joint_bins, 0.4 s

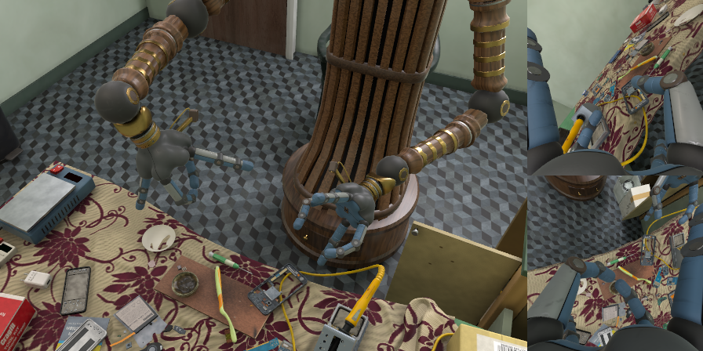R joints 27 68 -63 54 81 -99 -4, 825 -188 217, -19 38 -91, 89 45 0, 7, tips 0 -13 163, 146 0 157, 0 13 163, -146 0 157. L joints 86 22 -113 101 -4 -12 114, 755 89 114, 90 -40 -16, -41 -91 0, 85, tips 0 52 178, 146 0 158, 0 -52 179, -146 0 158. Torso joints 325. Camera 1375 267 972, -63 -32 -71, -44 90 -1

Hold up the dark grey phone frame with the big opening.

128 128 128 128 128 128 128 10 128 128 128 128 128 128 128 128 128 128 128 128 128 128 128 128 128 128 127 112 128 128 128 128 128 128 128 128 128 128 128 128 99
